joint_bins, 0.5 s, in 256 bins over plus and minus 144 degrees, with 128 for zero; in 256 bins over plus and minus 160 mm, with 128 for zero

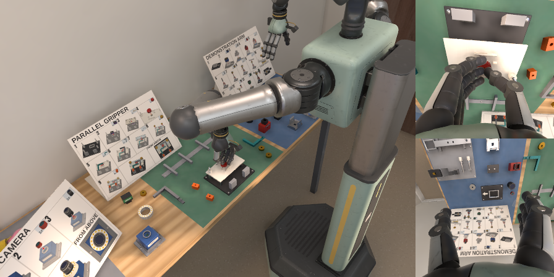R joints 138 37 -123 122 -70 31 79, 446 -188 343, 0 0 -100, 0 100 0, 126, tips 0 -75 145, 23 74 147, 0 74 147, -23 74 147. L joints 91 65 -118 129 -68 -16 61, 355 302 74, -1 0 -100, -1 100 0, 0, tips 0 7 145, 23 -6 146, 0 -8 147, -23 -6 146. Torso joints 768. Base. Camera -354 990 1098, 56 -49 -67, -71 -69 -9

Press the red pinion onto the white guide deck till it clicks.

128 128 128 128 128 128 128 255 128 128 128 128 128 128 128 128 128 128 128 128 127 127 128 127 129 127 127 0 128 105 112 128 141 122 128 141 121 128 141 121 127 128 128 128
